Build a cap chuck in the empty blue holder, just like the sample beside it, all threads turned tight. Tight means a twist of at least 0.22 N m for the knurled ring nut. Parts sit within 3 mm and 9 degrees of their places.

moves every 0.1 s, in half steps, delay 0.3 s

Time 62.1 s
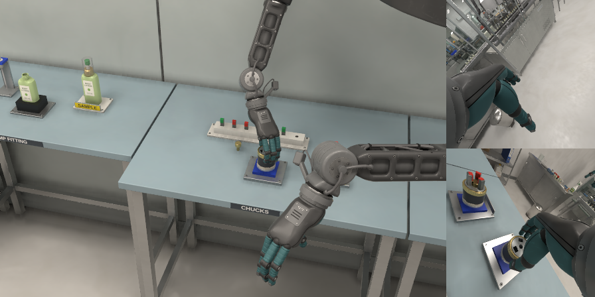C538 R537774594499600499547500412067t515506624i521588626m504588626r488587621e552655659 L531723442500600500575500566096t515512623i521394624m504394625r487393622e640676471

R495500498500388500500e465528445
R495500498500388500500
R499500498502388499500
R497500497500388500500
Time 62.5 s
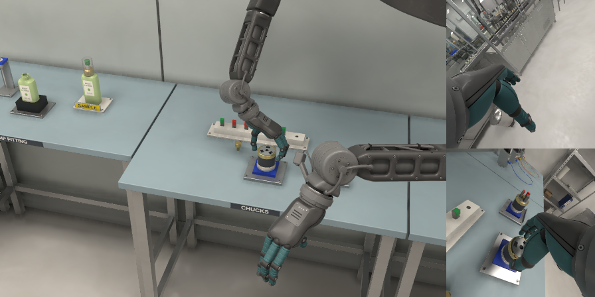C538 R537774595499600499597500476067t515506624i521588626m504588626r488587621e541659648 L531723442500600500575500566096t515512623i521394624m504394625r487393622e640676471

R496500495500390500500
R498500494500414500500
R499500496500444500500
R499500498500472500500
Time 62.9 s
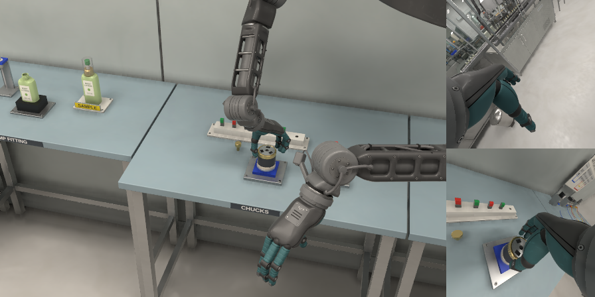C538 R536774596500600499583500556067t515506624i521588626m504588626r488587621e535663638 L531723442500600500575500566096t515512623i521394624m504394625r487393622e640676471

hold
R501500497
hold
Rt500506500i500496500m500495499r500495500
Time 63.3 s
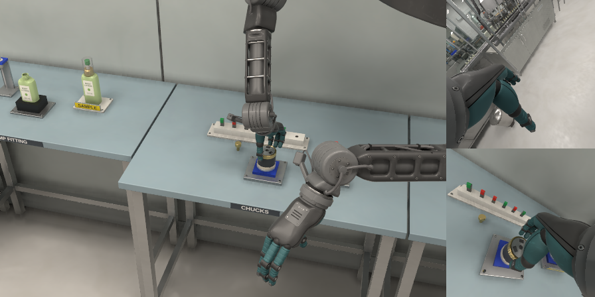C538 R536774595501600499549500587067t515506624i521588626m504588626r488587621e533664634 L531723442500600500575500566096t515512623i521394624m504394625r487393622e640676471

hold
Ri500496500m500495500r500495500
Rt500505500i500496500m500495500r500495500
Rt500499500i500496500m500495500r500495500
Rt500499500i500495500m500495500r500495500
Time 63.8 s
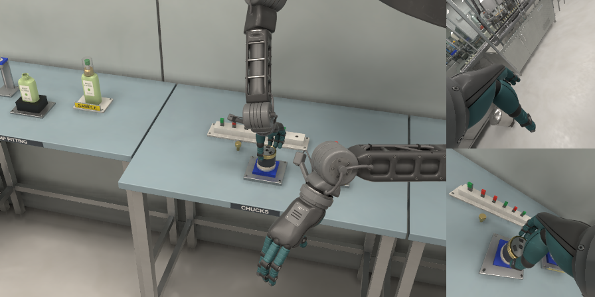C538 R536774595500600499549500587060t515510624i521585626m504584625r488584621e533664634 L531723442500600500575500566096t515512623i521394624m504394625r487393622e640676471

Ri500495500m500498500r500495500
Ri500495500m500501500r500495500
Rt500502500i500499500m500499500
Rt501512499i500495499m500496499
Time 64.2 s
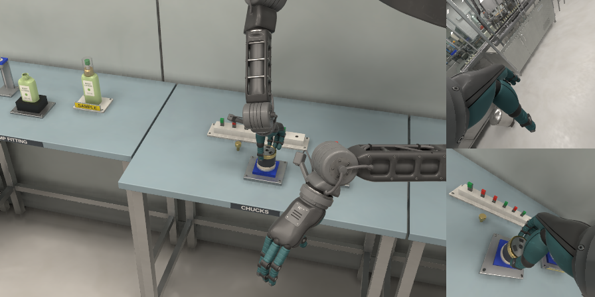C538 R536774595500600499549500587055t515510624i521580626m504579625r488578621e533664634 L531723442500600500575500566096t515512623i521394624m504394625r487393622e640676471

Rt501523497i500489498m501493498
Rt502531495i500484497m501491498
R500500500500502500500t502529495i499484497
R500500500500520500500t502530494i499482497m500489498r500498500
R501500502500544500500
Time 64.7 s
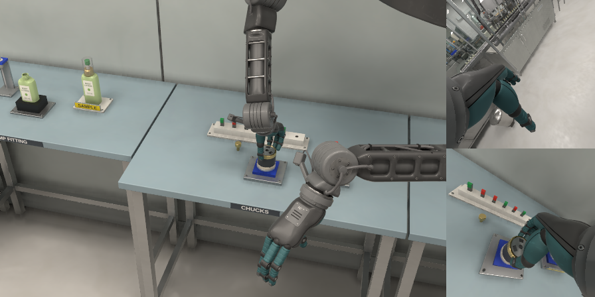C538 R536774595500600499549501587051t515512624i521578625m504578625r488573621e533664634 L531723442500600500575500566096t515512623i521394624m504394625r487393622e640676471

R503500501500572500500t502529494
R503500501500596500500
R503500501500606500500
R502500499500608500500e528488543
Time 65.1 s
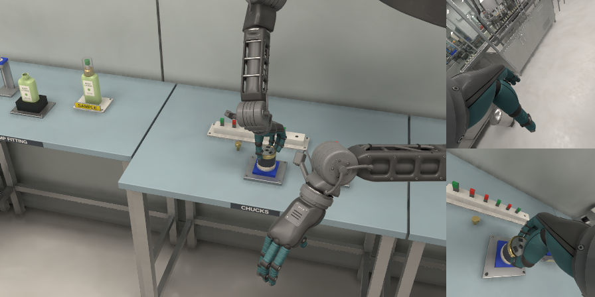C538 R536774595500600499567501574050t515513624i521578625m504578625r488572621e534664635 L531723442500600500575500566096t515512623i521394624m504394625r487393622e640676471

R504500499500608500500
R504500499500608500500
R501500497500608500500
R501500497498608501500
